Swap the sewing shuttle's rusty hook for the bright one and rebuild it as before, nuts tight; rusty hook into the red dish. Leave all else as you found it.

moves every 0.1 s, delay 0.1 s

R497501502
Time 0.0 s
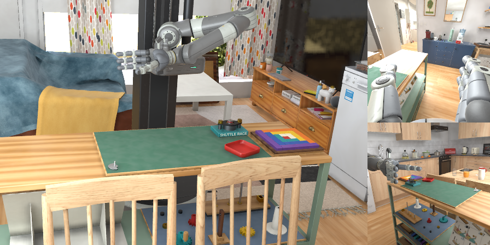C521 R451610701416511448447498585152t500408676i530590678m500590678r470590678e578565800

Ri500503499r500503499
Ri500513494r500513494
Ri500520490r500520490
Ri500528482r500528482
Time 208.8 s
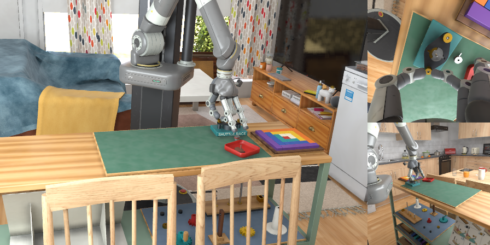C521 R545649660500600500552500415010t500482658i530612667m500515660r470615666e492510717

R497501501500553500500
R497501501500553500500
R497501501500553500500
R497501501500553500500
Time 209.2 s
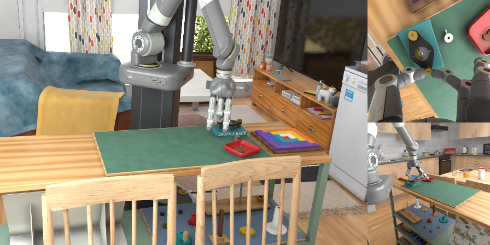C521 R545649660500600500473500404010t500481658i530612667m500515660r470615666e498511721

R498501501500553500500
R498501501500553500500
R498501501500553500500
R498501501500553500500e535518509
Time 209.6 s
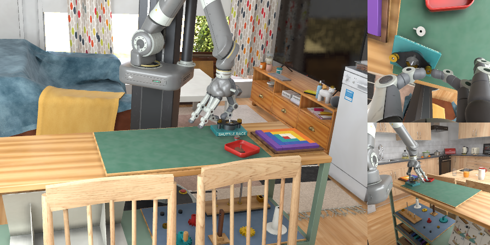C521 R545649660500600500411500454010t500481658i530612667m500515660r470615666e503512726

R498501501500553500500
R498501501500553501500
R498501501500553501500
R498501501500549500500
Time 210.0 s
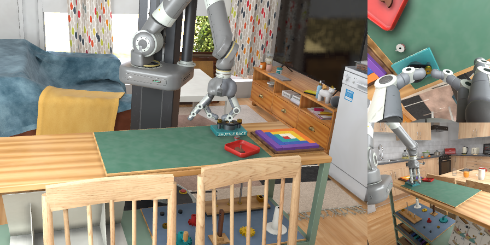C521 R544649660500600500406500534010t500481658i530612667m500515660r470615666e510514732

R498501501500530500500
R498501501500510500500
hold
hold
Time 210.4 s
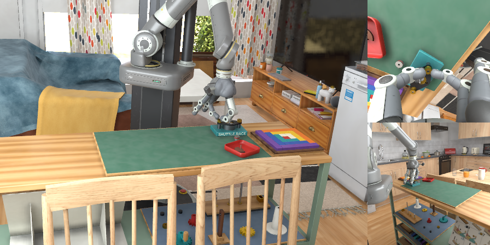C521 R545649661500600500432500574010t500481658i530612667m500515660r470615666e515516736

Rt500502499m500498499
R498501500500495500500t500501500m500499500
R498501500500476500500t500498500m500502500
R498501500500456500500
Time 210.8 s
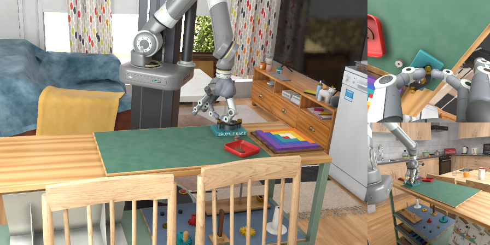C521 R545649660500600500427500568010t500481658i530612667m500515660r470615666e514516736

R498500500500447500500t500498500
R498500500500446500500
R499500500500447500500t500499500m500501500
R499500500500447499500t500500499i500506495m500501500r500505496
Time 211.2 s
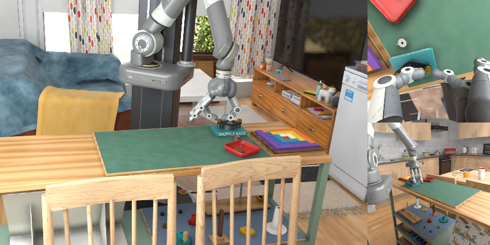C521 R544650661499600500400499496014t500479658i530612667m500517660r470615666e507513730

R499499499500447499500t500501500i500509493m500501500r500507495
R498500500500448500500i500510492m500501500
R499500500500448500500i500508494r500506494
R499500500500447500500
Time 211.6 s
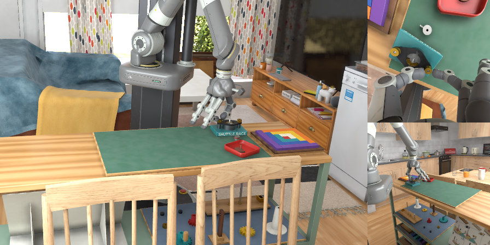C521 R544649660500600500435500424015t500480658i530621661m500518660r470620661e501511724

R499500500500447499500i500503498r500504497e507510484
R499500500500448499500i500502498
R499500501500448500500i500502498
R498500501500447500500
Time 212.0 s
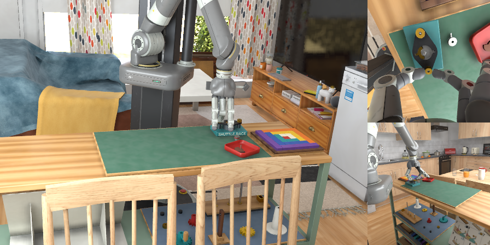C521 R545649660500600500511500401015t500480658i530624658m500518660r470625657e496510720

R498501500500447500500
R499501500500447500500
R499501501500447500500
R499500501500448500500
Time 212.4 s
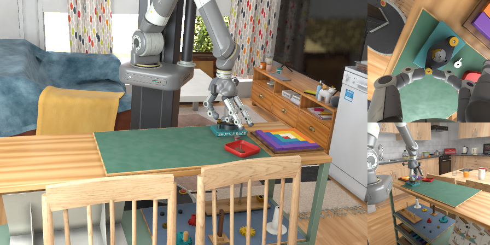C521 R545649660500600500580500440015t500480658i530625657m500518660r470625657e491510716

R498500501500447500500
R498500501500447500500
R499501501501448500500e508513481
R499501501501448500500
